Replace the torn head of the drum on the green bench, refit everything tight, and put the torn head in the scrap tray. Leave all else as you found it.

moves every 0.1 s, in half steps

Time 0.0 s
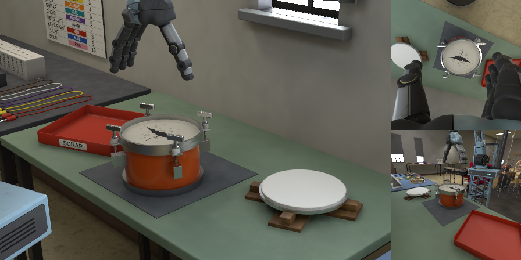C522 R471609614500600500414500551152t500408676i530590678m500590678r470590678e423489522

hold
Ri500503499r500503499
Ri500513494r500513494
Ri500520490r500520490
Ri500528482r500528482
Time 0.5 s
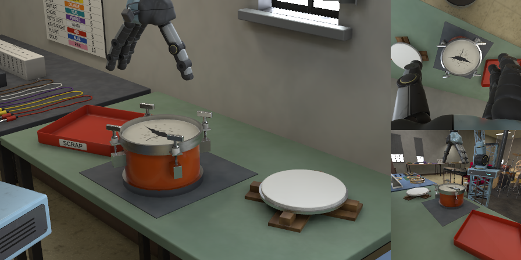C522 R471609614500600500414500551152t500408676i530605671m500590678r470605671e423489522

Ri500522485r500522485
Ri500515489r500515489
Ri500507494r500507494
hold
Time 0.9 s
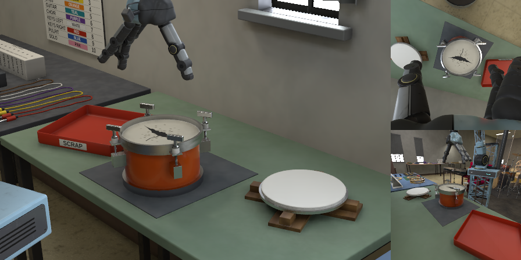C522 R471609615500600500414500551152t500407676i530624658m500590678r470624658e423489522

Ri500501499r500501499
R500500502500506500500t500504500m500497500
R501500504500518500500t500507500m500493500
R499500506500534500500t500510500m500490500
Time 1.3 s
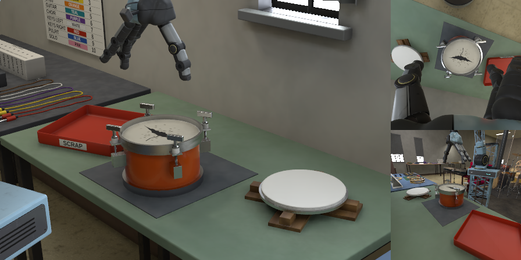C522 R471609615500600500418500558149t500413676i530622659m500585679r470622659e423489523

R500500510500548500500t500511500m500490500
R500502512500564498500t500510499m500490499
R501508516500578500500t500508499m500489499
R499514516500586500500t500506499m500489499
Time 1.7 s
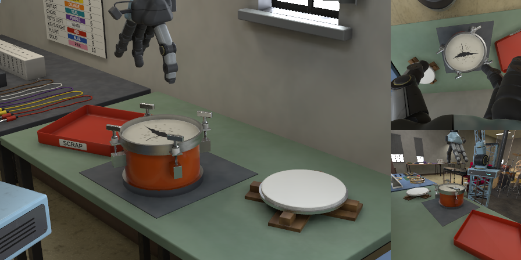C522 R471610618500600500453500588124t500424676i530623659m500571678r470623659e422489525

R499520518500590500500t500506500m500490500
R499522518500590500500t500507500m500490500
R501524518502588500500t500508500m500489500
R501526518502588500500t500508500m500488500
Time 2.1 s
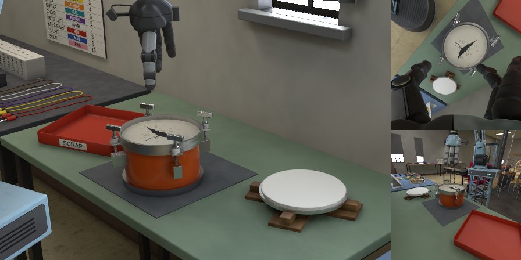C522 R472614621500600500514500599104t500431676i530623659m500559678r470623659e423491531

R501526518500588500500t500509500m500488500
R500528520500588500500t500509500m500488500
R499528518500588498500t500509500m500488500
R499530518502590498500t500509500m500488500
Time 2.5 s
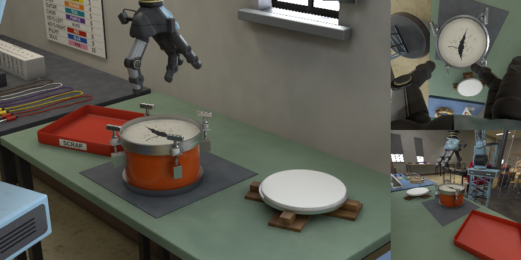C522 R472620625500600499569500573081t500440676i530623659m500545678r470623659e422493537

R499528518502592500500t500509500m500488500
R499532518502592500500t500509500m500488500
R499530518500592500500t500509500m500488500
R499530518500590500500t500510500m500489500
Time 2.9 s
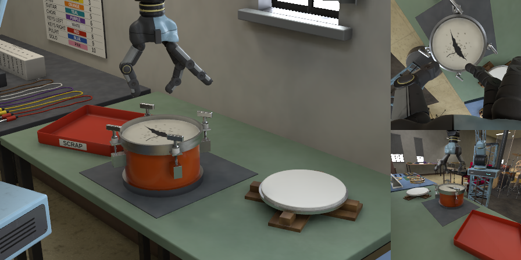C522 R471626629500600500599500517057t500450676i530623659m500531678r470623659e421496544

R499528518500586500500t500511500m500489500
R501526516502576500500t500512500m500496500
R501518514502562500500t500512500m500496500
R499514508500546500500t500512500m500497500
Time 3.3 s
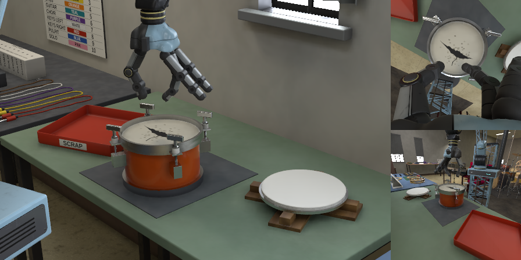C522 R471631632500600500596500471039t500461676i530623659m500524678r470623659e419498550

R501510506500530500500t500512500
R498506502500516500500t500512499
Rt500505499i500501499m500491498r500501499
R500500500t500501500i500502498m500501500r500502498
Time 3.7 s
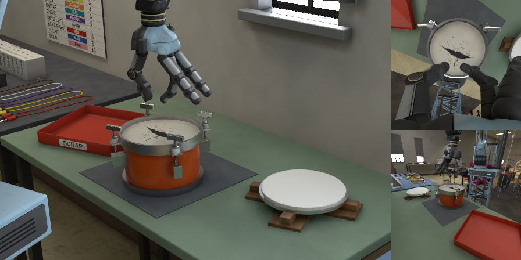C522 R471632632500600500590500457021t500473676i530622659m500518677r470622659e418499552

Rt500502500m500501500
Rt500504499i500502498m500497499r500502498
Rt500500501i500503497m500501501r500503497
R504500501500506498500t500502500
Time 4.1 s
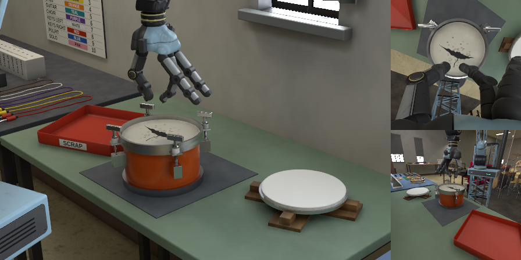C522 R472632633500600500591500458020t500475676i530621660m500518677r470621660e419499552

R511502502500514500500t500502500i500503497m500498500r500503497
R521504506500528500500t500502500i500505496m500502500r500505496
R532508510500542500500t500502500
R546512516500560500500i500504497r500504497
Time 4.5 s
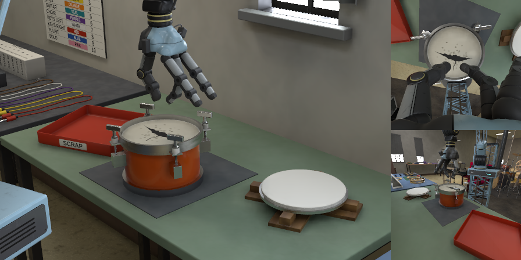C522 R475633634500600500582500442020t500476676i530624658m500519678r470624658e419501555

R557514520500576500500i500501499r500501499
R569516522500590500500
R574516525502596500500e519540549
R569516524502592498500e519540547
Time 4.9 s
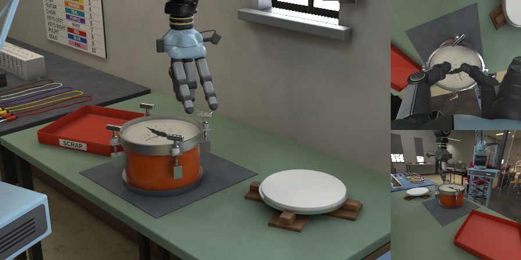C522 R488636638499600500536500407020t500477676i530623658m500521678r470623658e422507564

R565516521500584498500i500502498r500502498
R552514517500568500500
R541514515500554500500
R526512507502534498500
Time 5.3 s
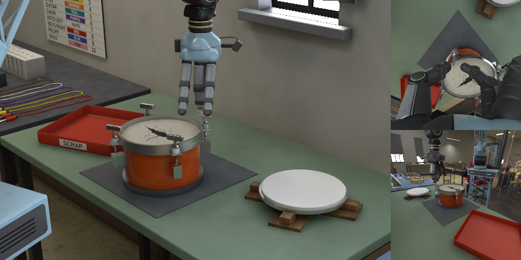C522 R500639642499600500483499401020t500477676i530623659m500521678r470623659e425515572

R511510504
R500506500
R500502500500500500500
hold
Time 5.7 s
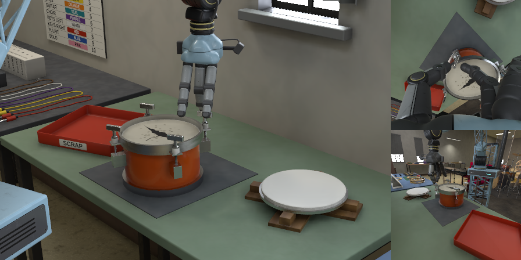C522 R501640642500600500479500402020t500477676i530623659m500521678r470623659e425516573

R500500500
hold
R500506500500498500500
R500518500500490500500
R502532500500474500500
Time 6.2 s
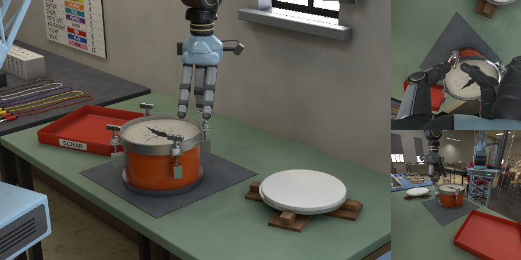C522 R501641642500600500480500402020t500477676i530623659m500521678r470623659e426517574

R502534500500444500500
R502528498500416500500
R502514498500402500500
R502504498500398500500
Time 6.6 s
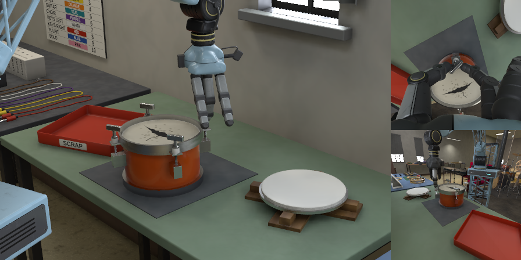C522 R501647642500600500523500403020t500477676i530623659m500521678r470623659e431517572

R500500500500398500500
R500500500500398500500
R500500500500418500500i500502498r500502498
R500500500500456500500t500505499i500501499m500493498r500501499
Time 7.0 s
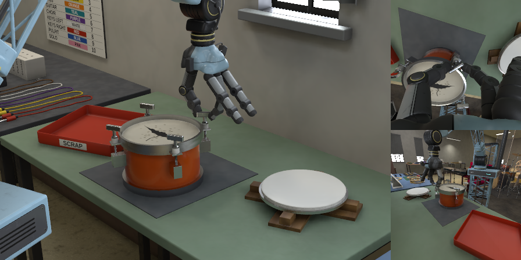C522 R501647642500600500584499445023t500476676i530623659m500522678r470623659e437516568

Rt500508497i500497503m500489496r500497503
Rt500509497i500493506m500487496r500493506
Rt500506498i500491507m500491497r500491507
R500498500500494500500t500502500i500491507m500497500r500491507
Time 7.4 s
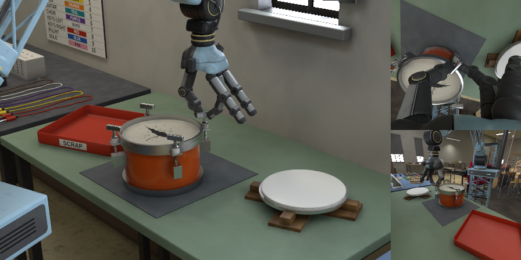C522 R501647642500600500586499450011t500481675i530617664m500516676r470617664e438516567

R498498500500460500500i500496503m500500501r500496503
R500500500500424500500t500499501m500501501
R500500500500402502500i500503497m500501500r500503497e539498470
R500500500500398502500t500499500i500506495r500506495
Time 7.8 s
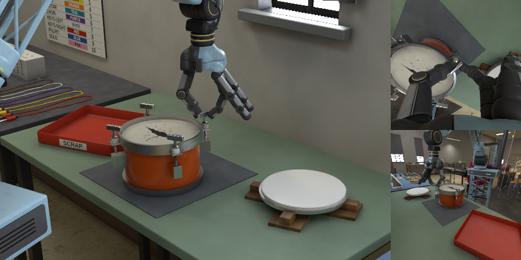C522 R501647642501600500598499482014t500480675i530611668m500518678r470611668e442516564

R502500500500398500500t500499500i500508494r500508494
R500500498500398500500i500509493r500509493
R500500498500398500500i500508493m500501500r500508493
R502500498500398500500i500505495r500505495
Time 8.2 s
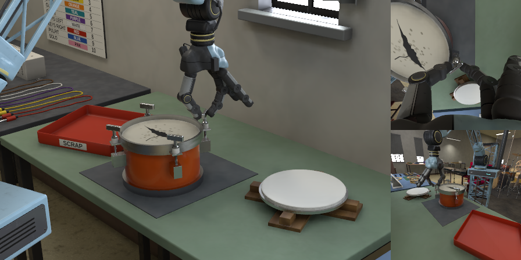C522 R501647642500600500582500558017t500479676i530617663m500519678r470617663e448516559

R500500500500400500500
R502500500500400500500i500506495r500506495
R502498500500412500500
R502488500500476500500
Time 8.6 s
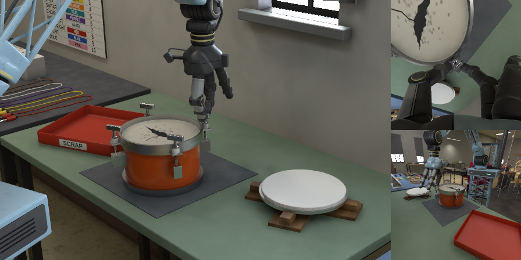C522 R501647642500600500527500596018t500479676i530619662m500520678r470619662e454517555

R502476500500550500500e484490503
R500466502500594500500
R498466500500604500500t500499500i500505496m500501500r500505496
R498476500500604500500
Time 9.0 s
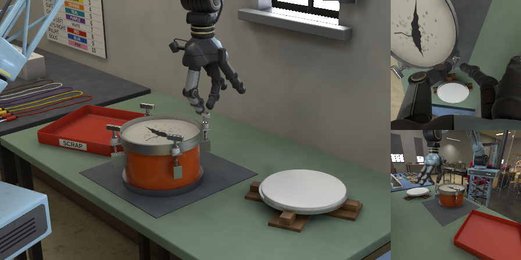C522 R501642642500600500562500579018t500479676i530621661m500520678r470621661e449514556

R498488500500602500500
R500498500500602500500
R500500500500602500500
R500500500500602500500
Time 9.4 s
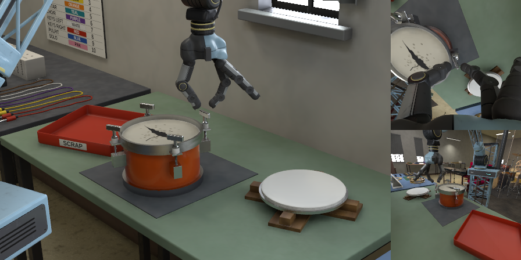C522 R501640642500600500600500510020t500478676i530625657m500521678r470625657e442513561

R500500500500602500500
R500500500500602500500
R498500500500602500500
R498500500500602500500e473502517
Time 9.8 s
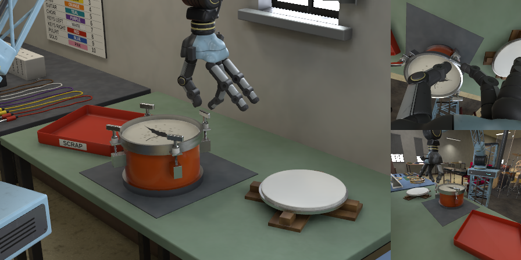C522 R501640642500600500582500442020t500478676i530625657m500521678r470625657e436514565

R500500500500602500500
R502500500500602500500
R500498500500602498500
R498500500500600498500
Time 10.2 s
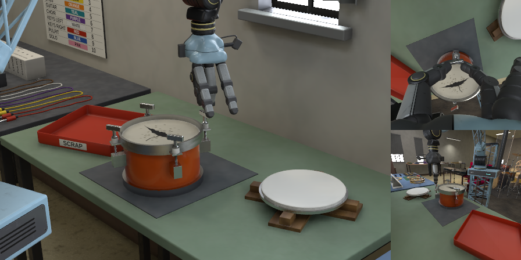C522 R501640642500600500524500403020t500478676i530625657m500521678r470625657e430515570

R500506500500600500500
R500522500500602500500
R502534500500580500500
R500534500500508500500
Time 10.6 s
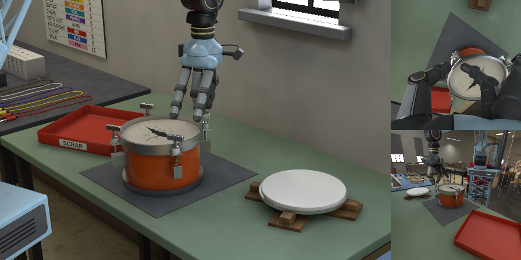C522 R501643642500600500463500407020t500478676i530625657m500521678r470625657e425518576

R502526498500438500500
R502514498500402500500
R500504500500396500500
R498498500500396500500e537490471
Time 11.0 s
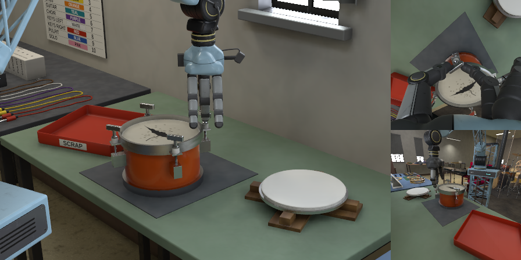C522 R501647642500600500511500401021t500477676i530625657m500522678r470625657e430518573

R500500500500396500500m500498500
R500500500500396500500
R500498500500396500500
R500498500500396500500m500498500
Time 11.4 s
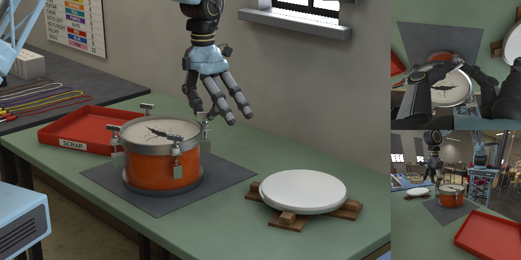C522 R501647642500600499574500433021t500477676i530625657m500522678r470625657e437516568

R502500500500396500500
R500500500500396500500
R500500500500398500500m500498500
R500500500500398502500e539500470
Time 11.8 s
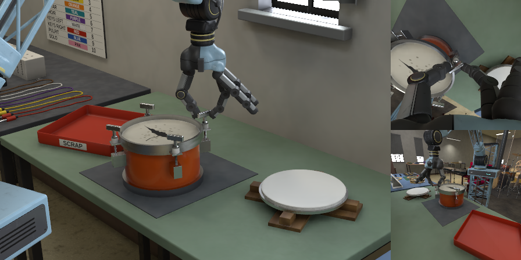C522 R501647642501600500600499499021t500477676i530625657m500521678r470625657e443516563

R500500500500396502500
R502500500500396500500
R500500500500396500500m500498499
R500500500500398500500
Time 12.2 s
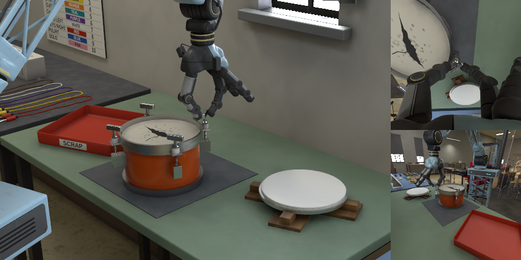C522 R501647642501600500576500565020t500476676i530625657m500520679r470625657e450516558

R502500498500398502500
R500500498500398500500t500502500
R500492500500446500500
R502480500500522500500e493494497
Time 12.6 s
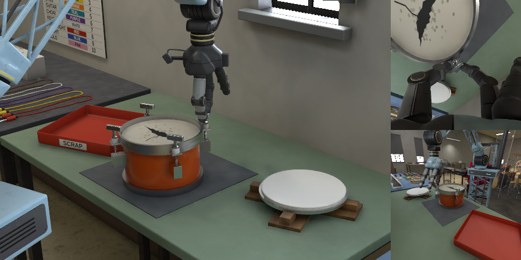C522 R501647642500600500525500597020t500477676i530625657m500520678r470625657e456517554

R500470500500582500500e473486507
R500466500500602500500m500501500
R498472500500604500500
R500482500500602500500t500499500
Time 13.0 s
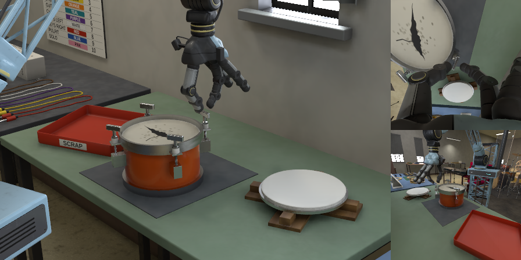C522 R501641642500600500576500565018t500478676i530625657m500520678r470625657e449514556

R500494500500602500500
R500500500500602500500
R498502500500602500500
R500500500500602500500
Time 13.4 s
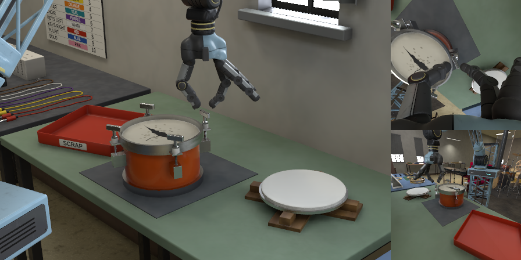C522 R501640642500600500600500499020t500477676i530625657m500520678r470625657e442513560

R500498500500602500500
R500500500500602500500
R500500500500602500500
R500500500500602500500
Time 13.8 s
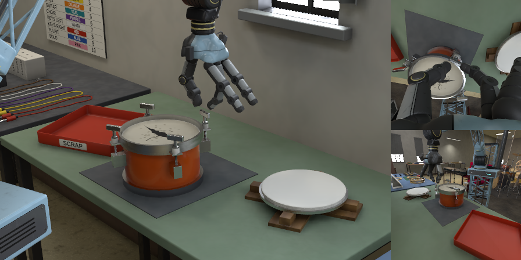C522 R501640642500600500575500434020t500477676i530625657m500520678r470625657e436514565

R500500500500602500500e473502519
R498500500500602498500
R500500500500602498500
R500502500500600500500
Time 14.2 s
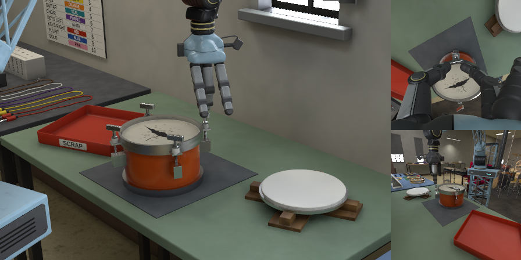C522 R501640642500600500513500401020t500477676i530625657m500520678r470625657e430514570

R500514500500600500500
R500528498500596500500
R498536500500540500500
R500532500500464500500
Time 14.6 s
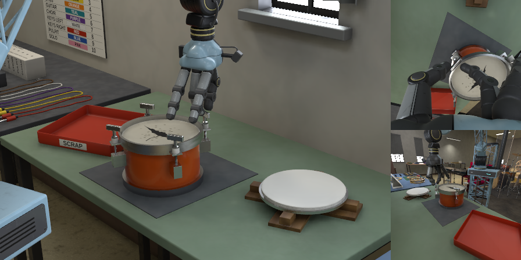C522 R501644642500600500457500410020t500477676i530625657m500520678r470625657e426518575

R502518498500410500500
R502508500500396500500e540494472
R500500500500396500500e539492470
R500500500500396500500
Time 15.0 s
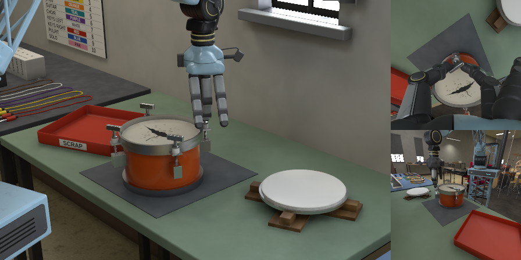C522 R501647642500600500522500402021t500477676i530625657m500521678r470625657e433517571

R500498500500396500500t500501499
R500500500500396500500
R500500500500396500500
R500500500500396500500m500498500
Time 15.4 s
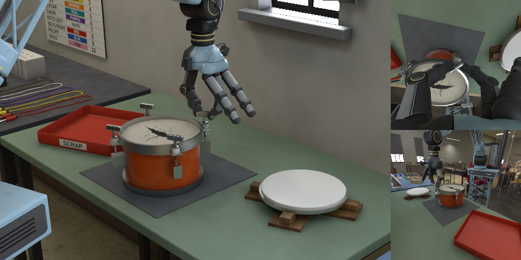C522 R501647642500600500581500441022t500477676i530625657m500522678r470625657e439516566

R502500500500398500500t500502500
R502500500500398500500
R500500500500396500500e539502470
R500500500500396502500
